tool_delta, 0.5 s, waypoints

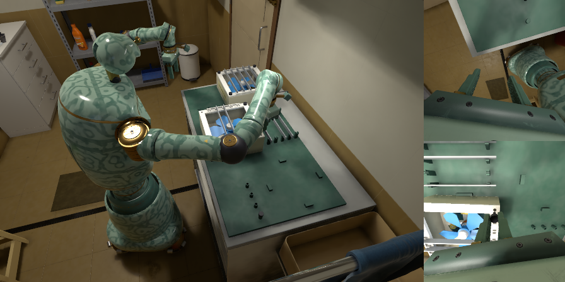R 179 681 713, 0 100 0, 47 0 -88, 16. L -226 665 1123, 0 100 0, -25 0 -97, 60. Base. Camera 1659, -3 73 68, 100 4 0

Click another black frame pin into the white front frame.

R501500511500500500484 L500500500 B500500500
